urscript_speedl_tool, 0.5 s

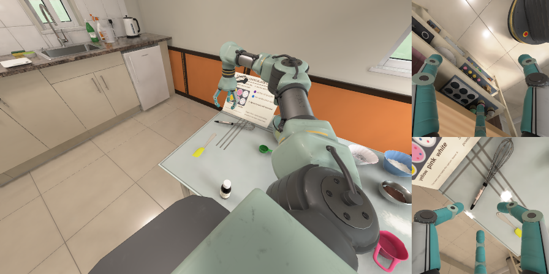R 111 403 661, 4 100 -2, -34 0 -94, 70, tips 0 -43 145, 37 21 145, -37 22 145. L -505 407 -447, 0 100 0, 77 0 64, 142, tips 0 82 147, 71 -41 147, -71 -41 147. Base. Head -40 45. Camera 548, 0 70 71, 100 0 0

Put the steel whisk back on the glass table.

halt
